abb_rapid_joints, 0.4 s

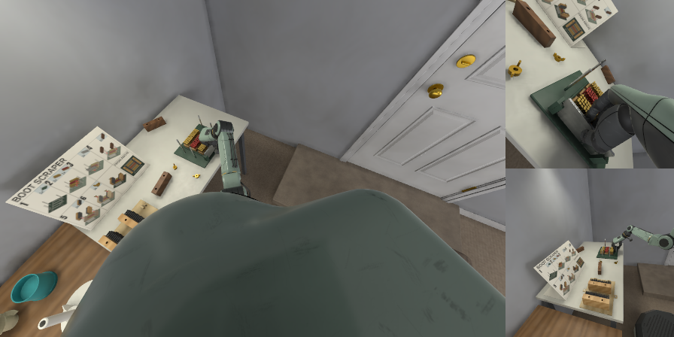R joints 22 25 72 29 -68 -69, 708 -158 68, 16 -17 -97, 79 61 2, 6, tips 20 43 148, 29 69 149, 5 67 149, -16 63 145. Torso joints 724. Base. Camera 84 -35 890, 39 -25 -89, -55 -83 0
MoveAbsJ [22.5,24.6,72.1,28.7,-67.9,-68.8], vmax, fine, tool0;
g_MoveTo 5.9;
Set_thumb [20.4,42.7,147.9];
Set_index [28.9,68.5,149.4];
Set_middle [5.1,66.7,148.6];
Set_ring [-15.9,63.2,145.4];
Set_torso [724.4];
Set_base [0.0,0.0,0.0];

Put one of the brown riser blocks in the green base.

MoveAbsJ [22.5,24.7,73.1,28.5,-68.9,-68.2], vmax, fine, tool0;
g_MoveTo 20.5;
Set_thumb [19.4,36.4,148.2];
Set_index [27.9,75.9,150.3];
Set_middle [5.1,75.1,149.5];
Set_ring [-15.9,76.2,145.3];
Set_base [-0.1,0.0,0.0];
